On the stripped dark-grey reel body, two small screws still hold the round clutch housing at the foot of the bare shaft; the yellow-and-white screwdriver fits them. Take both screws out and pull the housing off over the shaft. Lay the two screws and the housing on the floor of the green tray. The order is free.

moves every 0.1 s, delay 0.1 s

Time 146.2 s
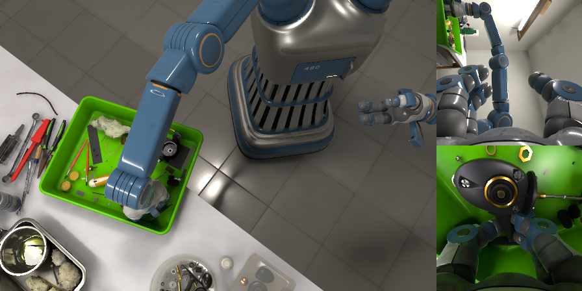C572 R457718283501600500575499566009t500481614i515509619m486517616e488651352 L589672328407466487535407489050t500537616i515465617m485465617e688654383

R500489500i501483489m497492496
R500487500
R500485500
R500484501t500510495i501481488
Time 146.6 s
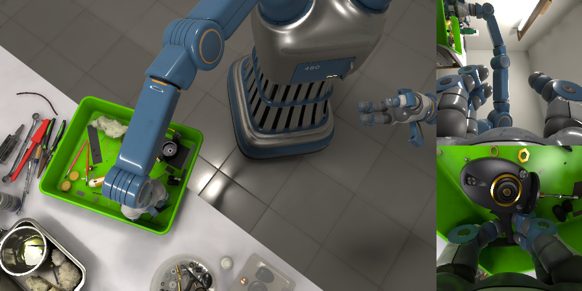C572 R457714282500600500575500566009t500482613i515510620m485517616e488648352 L589672328407466487535407489050t500537616i515465617m485465617e688654383

R500485501
R501485500
R501486500
R500489501
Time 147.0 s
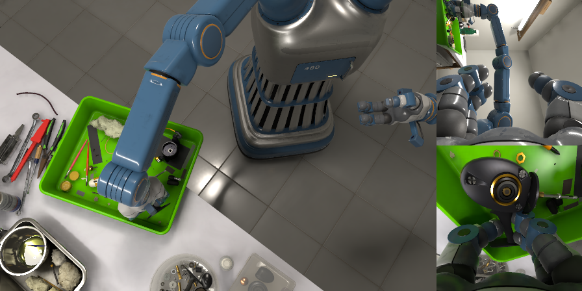C572 R457707282500600500575500566009t500482614i515510620m485516616e489645353 L589672328407466487535407489050t500537616i515465617m485465617e688654383

R500492501i502481486
R500495500
hold
hold
